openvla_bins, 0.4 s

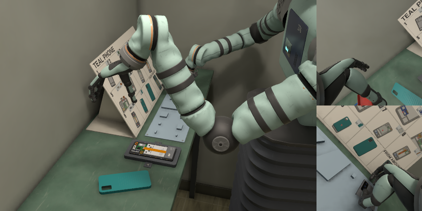R 64 -56 1430, -1 86 51, -96 -15 23, 19, tips 14 18 90, 14 61 92, 5 36 62. L -110 -19 837, -1 86 51, 99 7 -9, 81, tips 13 10 103, 18 -89 104, 3 -90 105. Base. Camera 695, 1 -86 -51

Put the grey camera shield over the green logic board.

128 134 131 128 128 128 59 128 127 128 129 126 127 128 128 128 128 128 128 128 128 128 255 128 128 128 128 128 128 128 128 128 128 128 128
